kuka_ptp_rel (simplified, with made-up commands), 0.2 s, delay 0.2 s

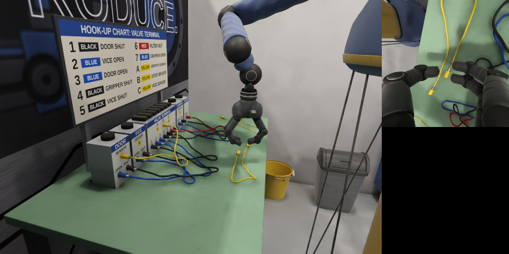R joints 71 50 -109 131 -71 -32 172, 439 -233 922, 1 0 -100, 100 -7 1, 24, tips 0 -24 158, 15 23 160, -15 22 159. Torso joints 939. Base. Camera 673 595 1287, -3 -94 -33, -100 3 0

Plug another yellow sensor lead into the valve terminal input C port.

PTP_REL {A1 -2.43, A2 2.51, A3 2.64, A4 0.51, A5 -0.78, A6 -0.63, A7 0.05}
GRIP(26.8)
